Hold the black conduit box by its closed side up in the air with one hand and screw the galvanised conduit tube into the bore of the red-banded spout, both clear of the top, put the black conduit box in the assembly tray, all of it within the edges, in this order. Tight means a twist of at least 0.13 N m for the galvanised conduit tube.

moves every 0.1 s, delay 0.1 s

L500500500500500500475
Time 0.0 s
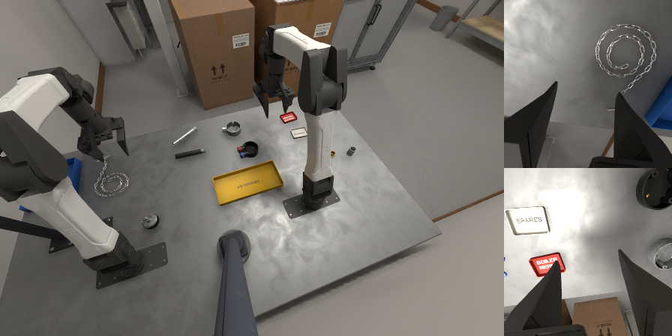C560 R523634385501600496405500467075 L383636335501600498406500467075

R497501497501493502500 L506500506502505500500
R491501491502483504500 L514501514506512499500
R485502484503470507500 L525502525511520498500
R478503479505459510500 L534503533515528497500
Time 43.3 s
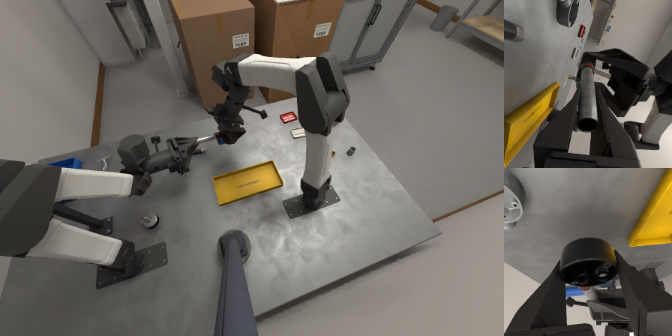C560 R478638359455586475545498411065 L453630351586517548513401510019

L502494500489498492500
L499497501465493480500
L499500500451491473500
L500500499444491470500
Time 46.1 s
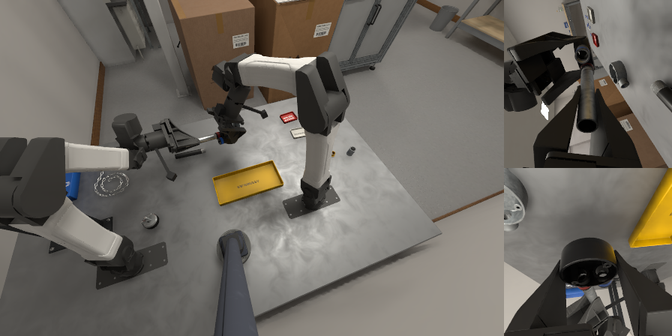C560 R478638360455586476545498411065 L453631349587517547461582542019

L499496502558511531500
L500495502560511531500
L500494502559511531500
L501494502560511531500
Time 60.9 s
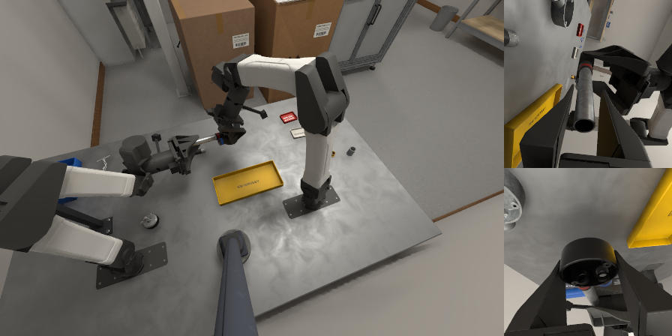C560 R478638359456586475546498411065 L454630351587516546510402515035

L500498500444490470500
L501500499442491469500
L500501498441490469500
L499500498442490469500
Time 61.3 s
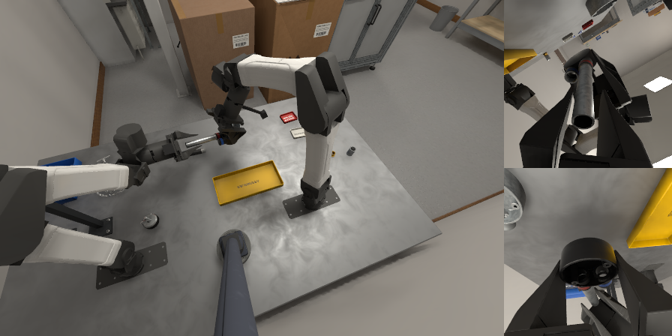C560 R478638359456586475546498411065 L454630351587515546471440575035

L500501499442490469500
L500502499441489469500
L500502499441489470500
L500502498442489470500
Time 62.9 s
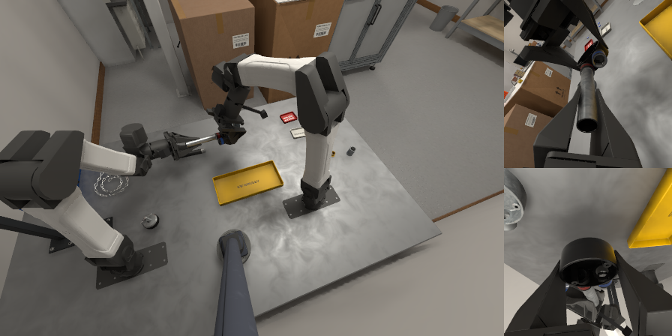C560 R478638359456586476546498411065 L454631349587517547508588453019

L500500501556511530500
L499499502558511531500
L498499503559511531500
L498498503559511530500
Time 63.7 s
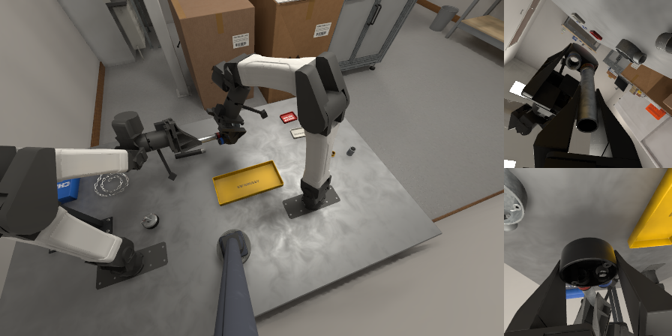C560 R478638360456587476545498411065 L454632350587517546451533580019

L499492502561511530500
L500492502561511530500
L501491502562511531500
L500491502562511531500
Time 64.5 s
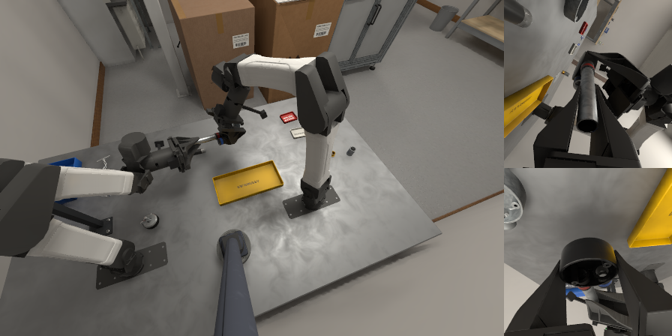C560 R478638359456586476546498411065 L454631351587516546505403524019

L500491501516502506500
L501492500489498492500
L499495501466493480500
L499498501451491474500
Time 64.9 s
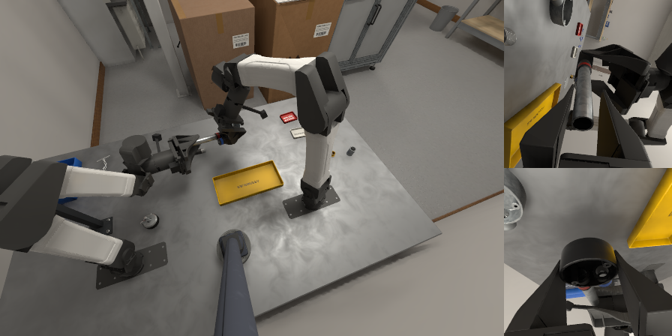C560 R478638359456586476546498411065 L454629351587515546509401515035

L499500500444490470500
L501500499442490469500
L500500499442490469500
L500499499441490469500
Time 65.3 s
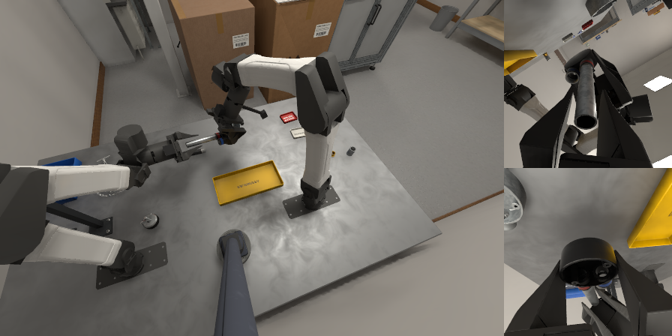C560 R478638359456586476546498411065 L454630351587515547475431568035

L500500499441490469500
L500502499441490469500
L500503498441489469500
L500502499441489470500
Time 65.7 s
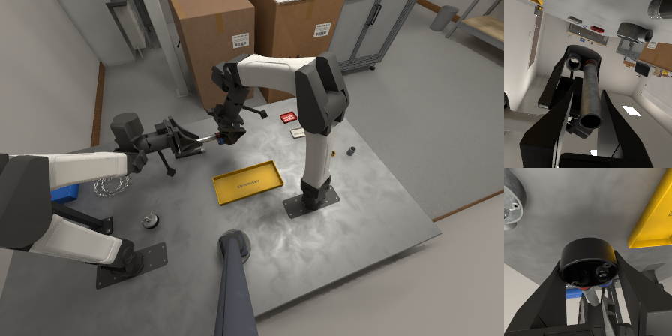C560 R478638359456586476546498411065 L454630350587516547451522584035

L500501499442489470500
L499500500441489469500
L499500499442489469500
L499500500442489469500
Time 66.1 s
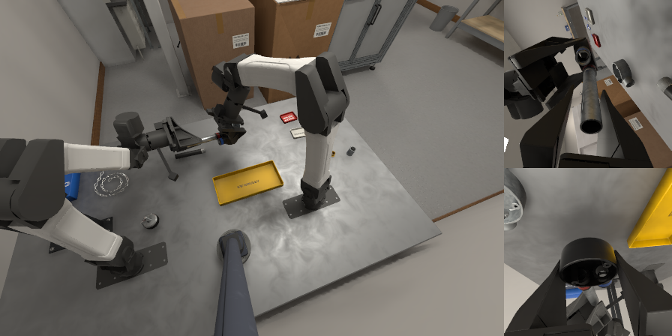C560 R478638359456586476546498411065 L454631349587517547466588532035

L500499500443489469500
L500500499443489470500
L500502499449490474500
L499502500460492479500
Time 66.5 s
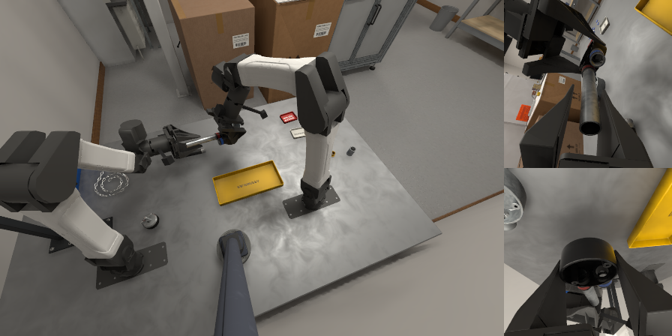C560 R478638359456586476546498411065 L455630349587517546504591459035

L498502501476494487500
hold
L499501500
hold
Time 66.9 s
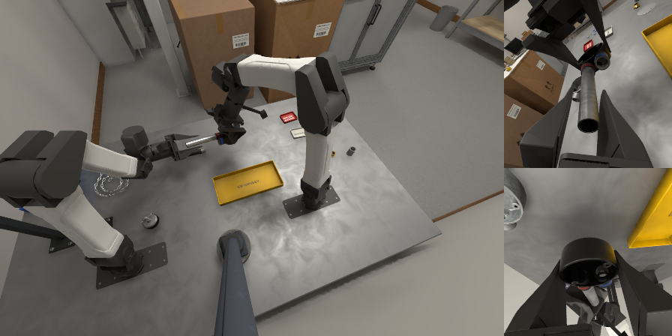C560 R478638359456586476546498411065 L454631349587517547520574436035

L500501500502500501465
L500501500512503507500
L501501499525505514500
L501501500540508521500
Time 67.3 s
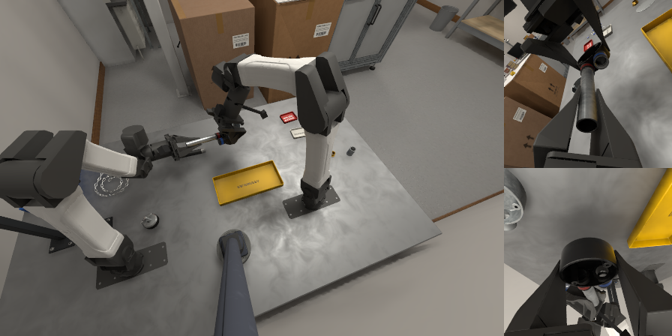C560 R478638359456586476546498411065 L454631349587517547514581443019

L500500500550510527500
L500499501556512530500
L498498501558512530500
L499498502559512530500
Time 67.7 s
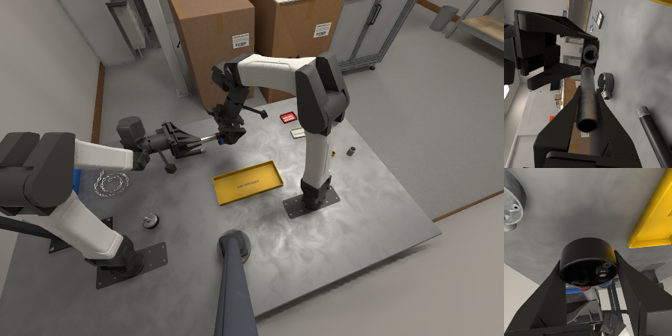C560 R478638359456586476545498411065 L455631349587517547483598495019

L499497502560511531500
L499496502560511530500
L499495502560511530500
L499494502561511530500
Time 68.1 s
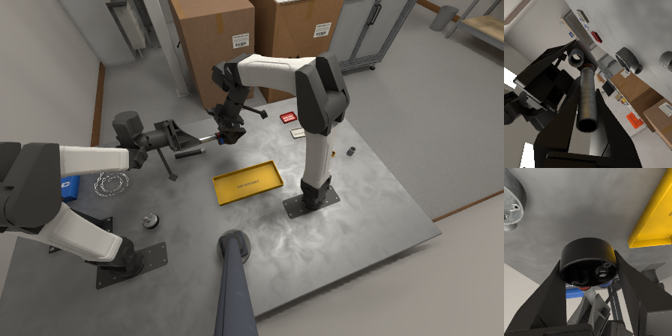C560 R478638359456586476545498411065 L454631350587516546453552571019

L499492502561511530500
L500492502562511530500
L500491502562511530500
L500490502561511529500
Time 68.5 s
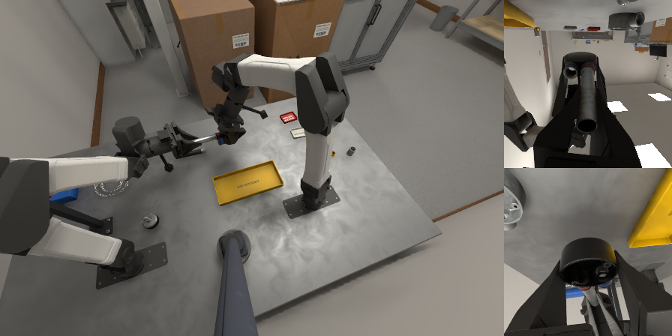C560 R478638359456586475545498411065 L454631351587516546460469586019

L501490502561511529500
L501490502563510529500
L501490502563510529500
L500490502557508526500
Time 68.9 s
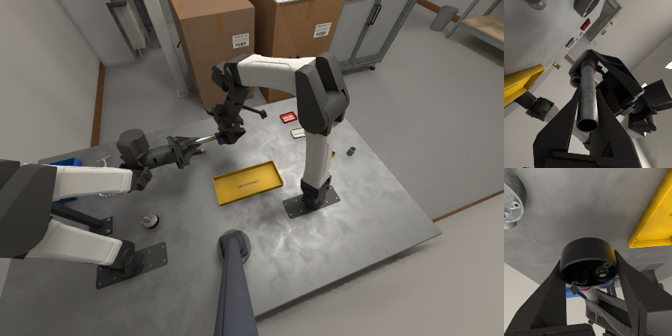C560 R478638360456586476546499411065 L455631351588515545494410542020

L500489502547506521500
L501488501532504513500
hold
hold
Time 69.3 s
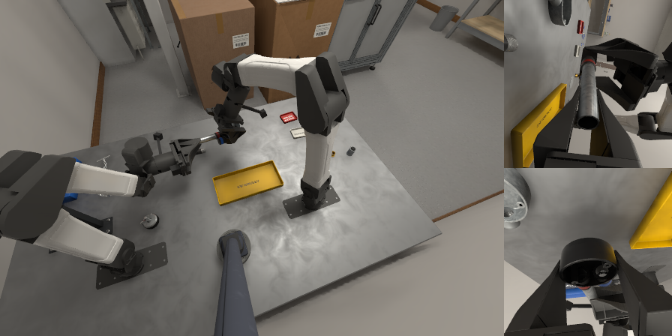C560 R478638360456587477546500411065 L455631350588515544517401499019

hold
L500487503509500501521
hold
hold
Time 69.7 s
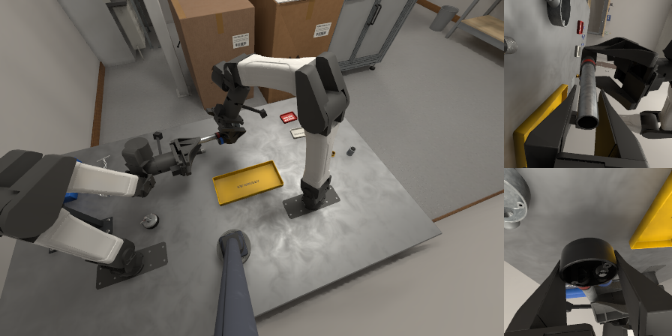C560 R478638360456587477546500411065 L455631350588515544518402498039

hold
L495490498503499499535
L485490492497498496500
L472490485489496492500
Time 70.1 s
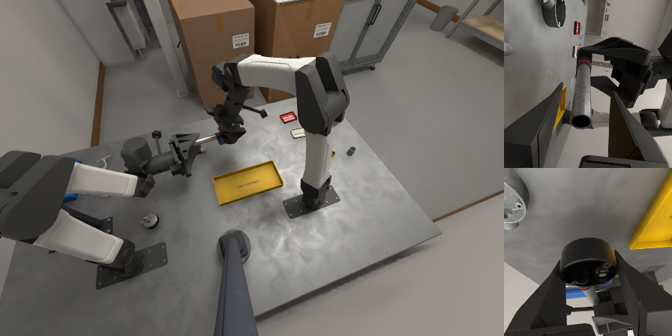C560 R478638360456587476546499411065 L454629350588513545517402496072

L461492480482494490500
L458495484477491490500
L462498496475487493500
R503495495499502501500 L466502506473484497500
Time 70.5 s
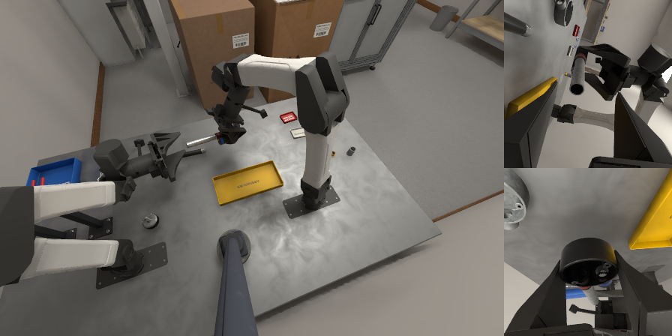C560 R478638360456587476546499411065 L440626345585514551505402519075

R512496486500504500500 L468501511474483499500
R522497476501505500500 L467499513475482500500
R529496468503506500500 L468498514475481500500
R530496464504506500500 L470498514477482500500
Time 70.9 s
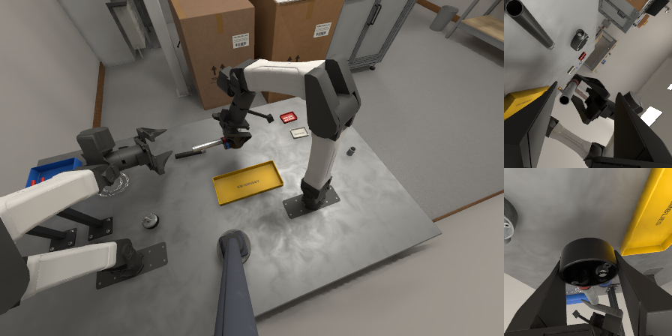C560 R483639355458588478543497410065 L429627348575530559497412548075

R530497463504506499500 L474498513479484500500
R531498464503507499500 L477501511482487500500
R531498464503507499500 L481501508485489500500
R529499466504506499500 L486501505490492500500
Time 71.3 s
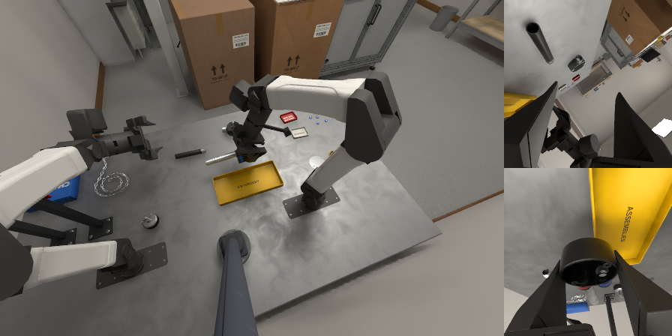C560 R499640340462591485534498406065 L419627353561549563484430570075

R524502470504505500500
R518507477503504501500 L497500501498498500500
R511511485502503501500
R503513493
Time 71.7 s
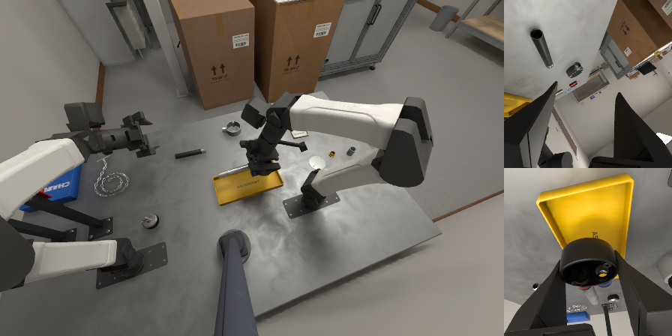C560 R509643329466593490527500404065 L416627354557553563481434573075

R498512498
R495507501
hold
R493498502
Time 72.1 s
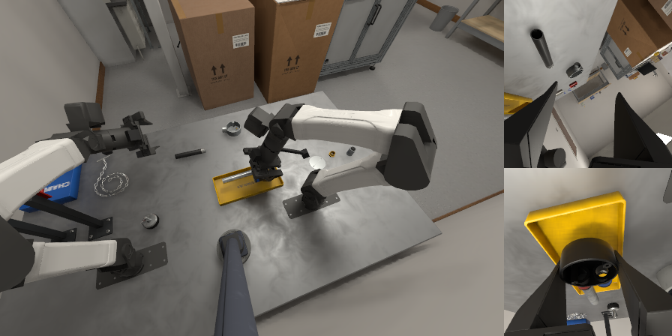C560 R511648327467594491527500404065 L416627354557553563481434573075

hold
hold
R491505502501500504500
R489513502
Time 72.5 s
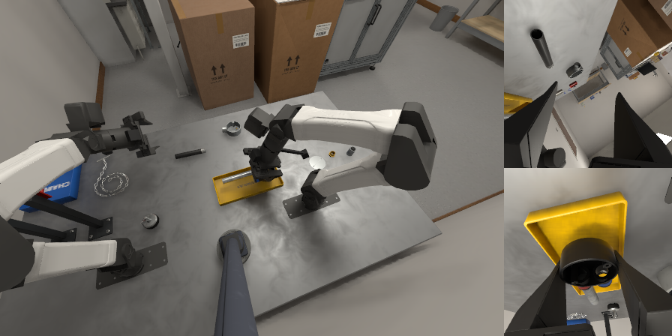C560 R511649327466594491527500404065 L416627354557553563481434573075

R489516503500500504500
R490513503
R490509502500500505500
R491507502
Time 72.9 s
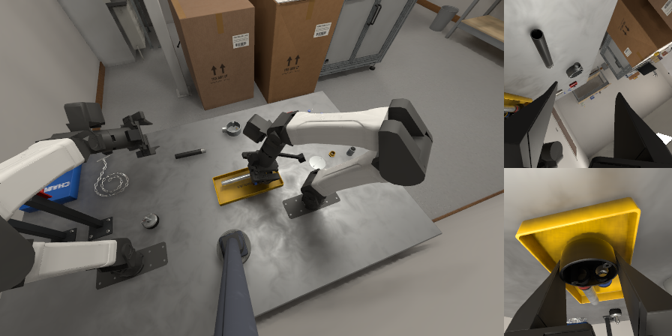C560 R510655327466594491526500404065 L416627354557553563481434573075

R491504502
R492502502
R492500502
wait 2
R492500502500500504511
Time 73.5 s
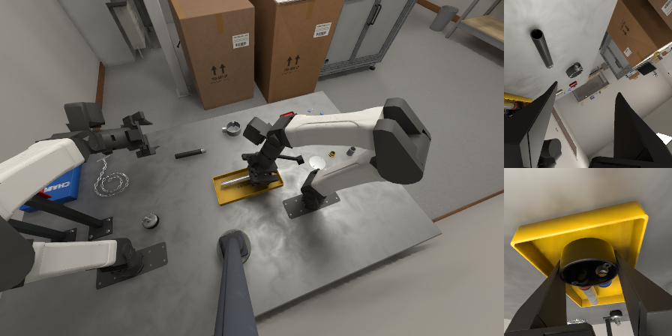C560 R509657327465593491526500403065 L416627354557553563481434573075

hold
hold
hold
R497497500
R498492500
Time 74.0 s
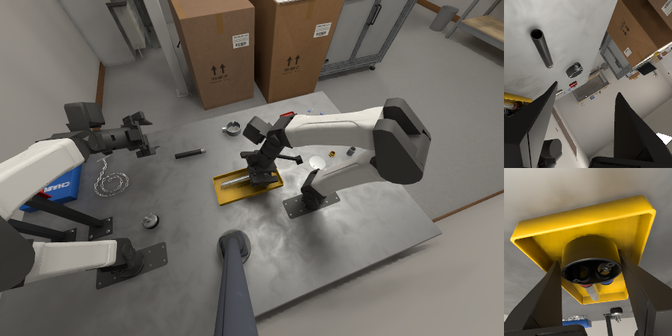C560 R508657328463592491526501403075 L416627354557553563481434573075

R498485500
R498478499
R499469501500500501500
R502462502
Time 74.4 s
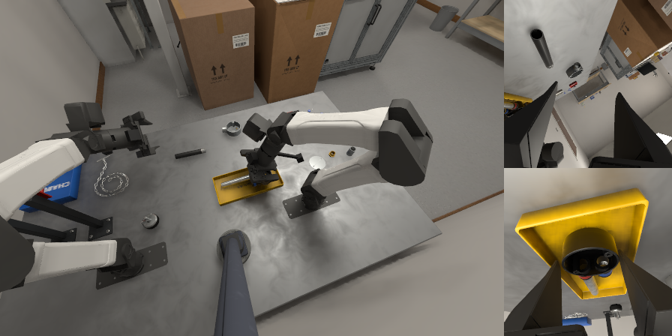C560 R508653328462592491526501404075 L416627354557553563481434573075

R507457506
R514456511
R518460515
R518464515
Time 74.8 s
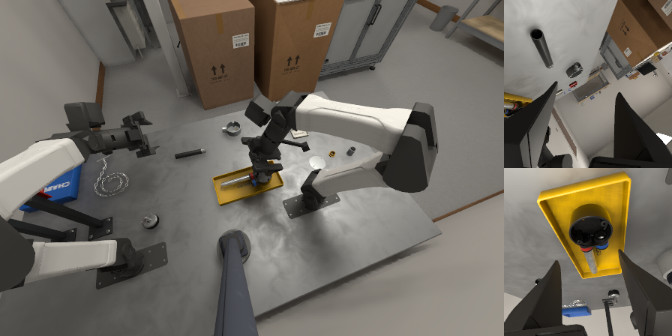C560 R509640330462592491526501404075 L416627354557553563481434573075

R516470513
R512477511
R508485508
R504492504
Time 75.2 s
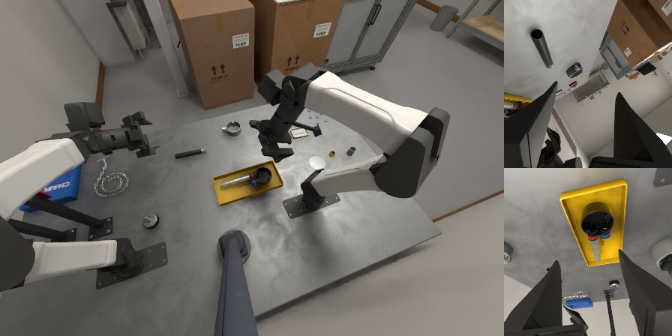C560 R516627336462592491526502404075 L416627354557553563481434573075

hold
hold
hold
hold
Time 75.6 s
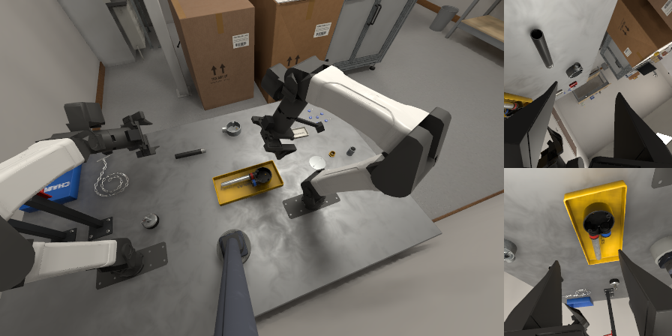C560 R518625336462592491526501403075 L416627354557553563481434573075

hold
hold
hold
hold
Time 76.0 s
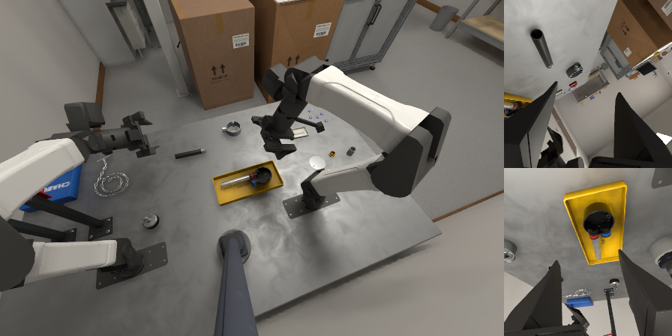C560 R518625336462592491526501403075 L416627354557553563481434573075

hold
hold
hold
hold
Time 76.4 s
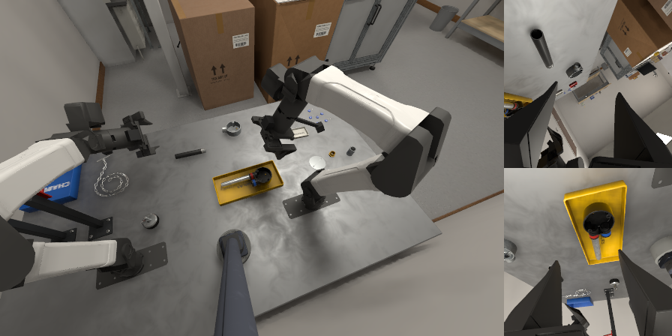C560 R518625336462592491526501403075 L416627354557553563481434573075

done
